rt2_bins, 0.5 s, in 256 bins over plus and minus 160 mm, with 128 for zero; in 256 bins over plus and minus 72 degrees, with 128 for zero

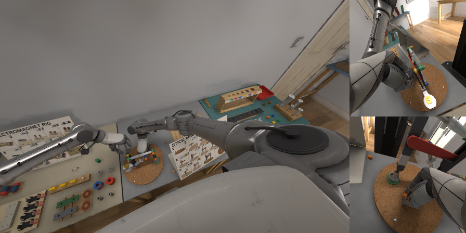R 478 16 31, -7 -12 -99, -84 54 -1, 4, tips 16 36 135, 17 64 136, 7 47 80, -11 44 71. L 467 131 214, -21 1 -98, 6 100 0, 11, tips 16 -37 134, 25 -64 136, 7 -64 135, -11 -65 131. Base. Head -24 52. Camera 125 -28 856, 56 -25 -79, -41 -91 0

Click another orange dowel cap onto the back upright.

0 127 128 146 128 128 128 255 128 134 126 128 123 126 128 127 125 129 128 125 128 128 128 128 128 128 228 128 128 128 128 128 128 128 128 128 128 128 128 128 128 128 128 128
